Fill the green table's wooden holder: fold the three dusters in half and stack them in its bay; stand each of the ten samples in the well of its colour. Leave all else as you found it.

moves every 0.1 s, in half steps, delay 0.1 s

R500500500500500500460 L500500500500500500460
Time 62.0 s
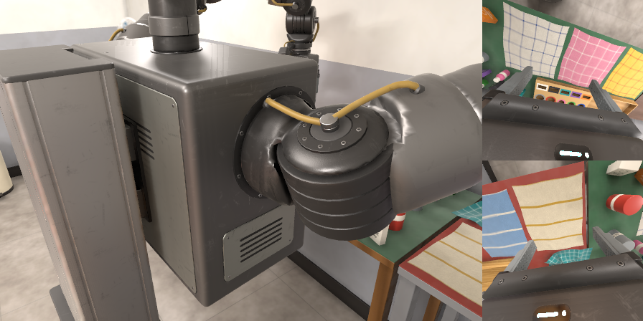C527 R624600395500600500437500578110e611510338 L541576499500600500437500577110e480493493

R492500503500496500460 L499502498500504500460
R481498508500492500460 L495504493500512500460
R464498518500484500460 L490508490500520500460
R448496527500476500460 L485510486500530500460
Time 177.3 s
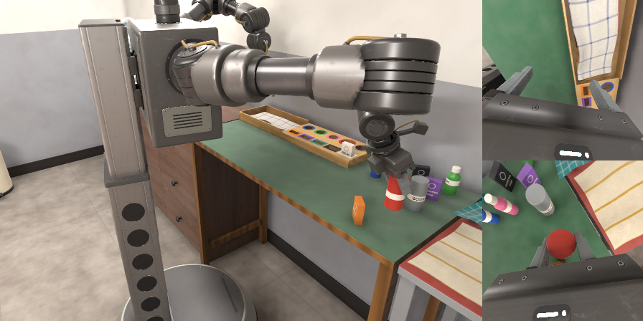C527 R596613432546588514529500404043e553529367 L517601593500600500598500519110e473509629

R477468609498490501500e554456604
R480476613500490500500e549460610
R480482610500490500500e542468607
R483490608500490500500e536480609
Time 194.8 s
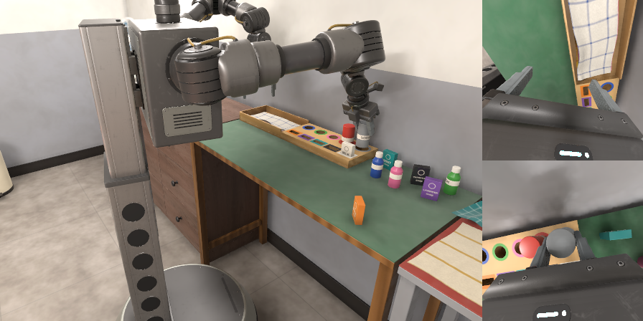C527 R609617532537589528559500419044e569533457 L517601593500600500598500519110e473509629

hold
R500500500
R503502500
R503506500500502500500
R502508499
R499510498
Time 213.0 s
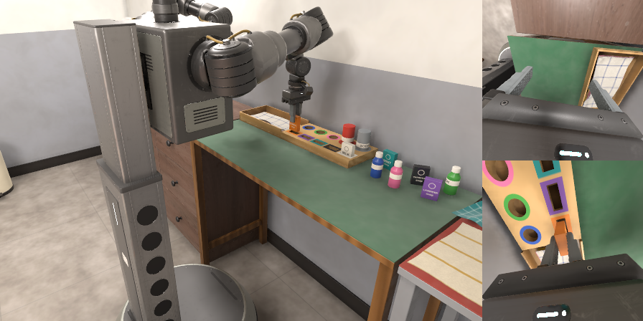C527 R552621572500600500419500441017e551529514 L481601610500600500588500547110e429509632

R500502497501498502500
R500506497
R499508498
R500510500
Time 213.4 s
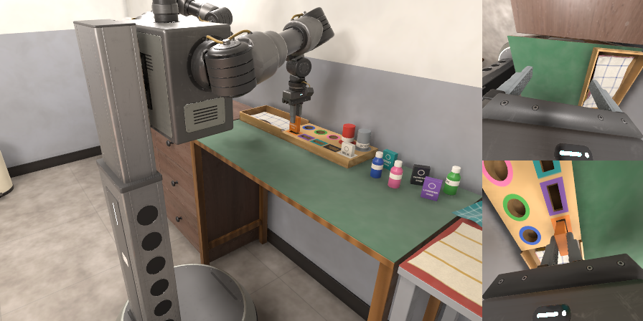C527 R552621572499600500419500441017e552529514 L481601610500600500588500547110e429509632

R500512500
R500512500
R500512500
R500512500
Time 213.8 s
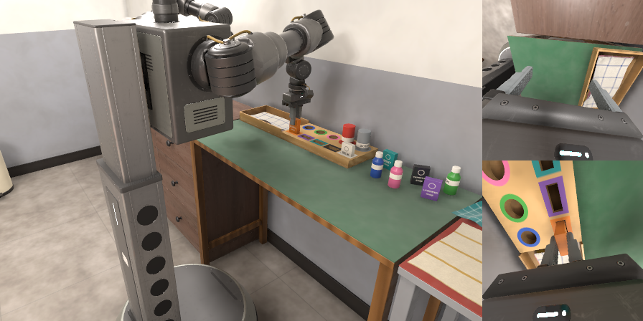C527 R552624572499600500419500441017e552531514 L481601610500600500588500547110e429509632

R500512500
R500510500
R500510500
R500512500
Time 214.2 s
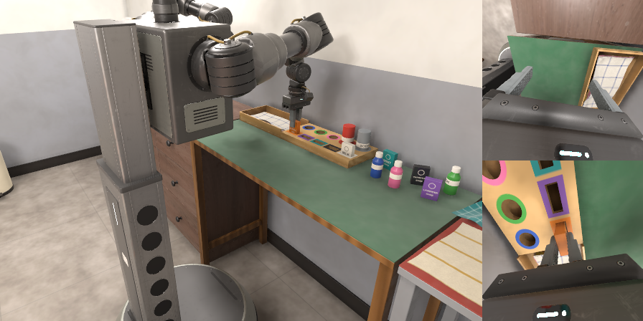C527 R552626572500600500419500441017e552533514 L481601610500600500588500547110e429509632

R499512498
R499512498
R499512498
R500510500
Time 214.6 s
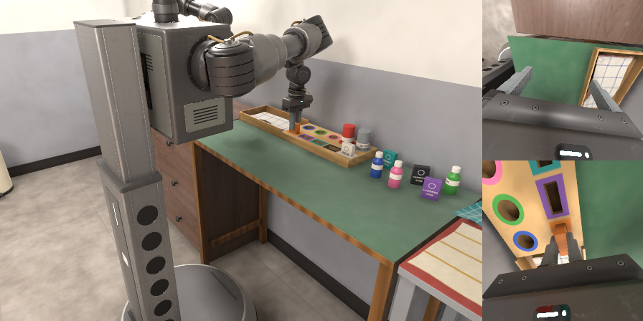C527 R552628572500600500419500441018e552534515 L481601610500600500588500547110e429509632

R500500500
hold
hold
hold
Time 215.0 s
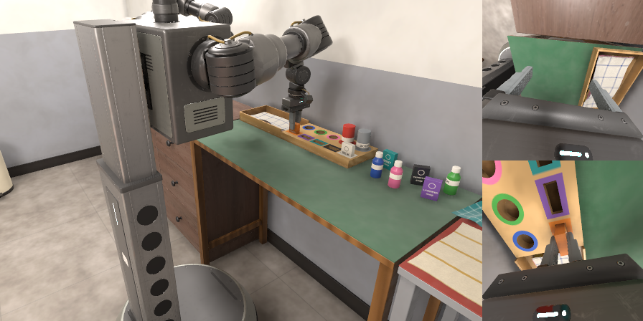C527 R552628572499600500419500441017e551534515 L481601610500600500588500547110e429509632

hold
hold
R502500499500500500515
hold
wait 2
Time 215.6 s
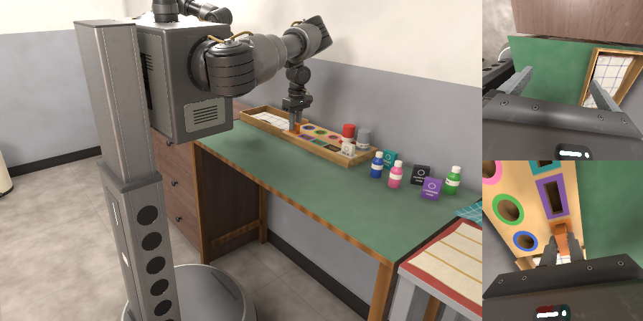C527 R552628572500600500419500441033e552534515 L481601610500600500588500547110e429509632

hold
hold
R500488500
R498474501
R498458501
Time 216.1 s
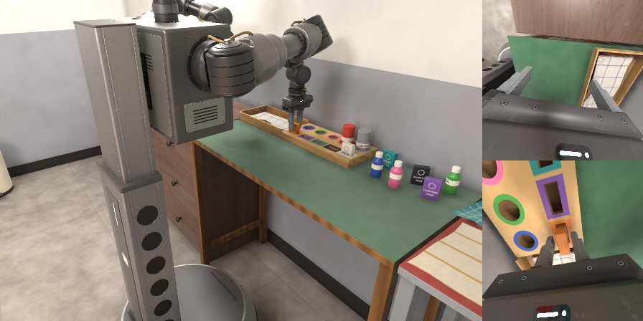C527 R552627572500600500419500441032e552534515 L481601610500600500588500547110e429509632

R497452500500500500505
R503452493
R506458484
R515460460
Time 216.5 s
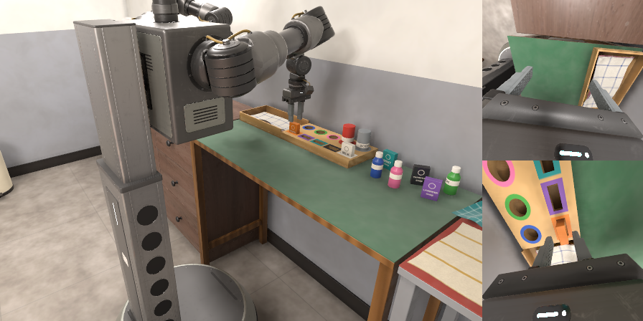C527 R552618572500600500419500441037e552528513 L481601610500600500588500547110e429509632

R526464433500498500500
R541466409
R547474398500496500500e571462410
R554480400
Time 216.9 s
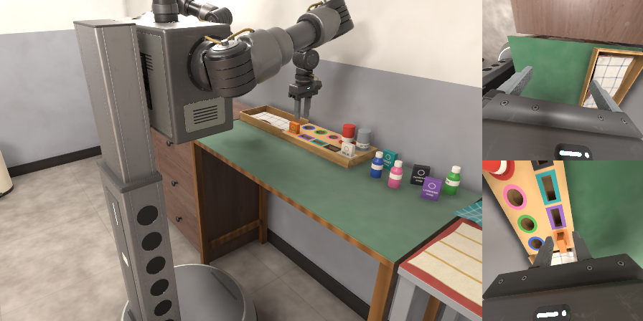C527 R558611558500600501420501440037e562522503 L481601610500600500588500547110e429509632

R556488406499496498500
R557492415497496500500
R560496418498494501500
R560498418498494501500
